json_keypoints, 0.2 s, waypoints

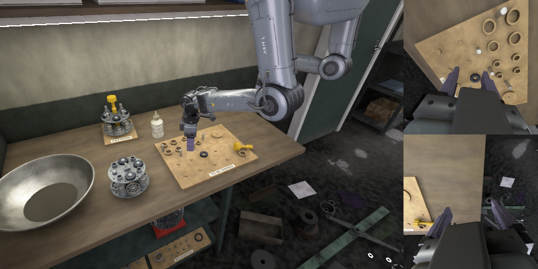R 274 -281 1001, 0 0 -100, 0 -100 0, 94. L 238 245 920, 0 0 -100, 76 -65 0, 53. Base. Camera -345 695 1519, 60 -53 -60, -63 -77 4
{"right": {"points": [273.6, -281.0, 1121.2, 273.5, -223.9, 1001.2, 273.5, -337.9, 1001.2]}, "left": {"points": [238.6, 244.9, 1039.6, 266.0, 221.5, 919.4, 210.9, 269.1, 919.7]}, "base": [0.0, 0.0, 0.000]}

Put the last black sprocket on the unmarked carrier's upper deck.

{"right": {"points": [273.6, -281.0, 1121.3, 273.6, -224.0, 1001.3, 273.6, -338.0, 1001.3]}, "left": {"points": [226.3, 205.1, 1018.0, 251.5, 178.6, 898.0, 201.0, 231.0, 897.9]}, "base": [-0.1, 0.0, 0.000]}
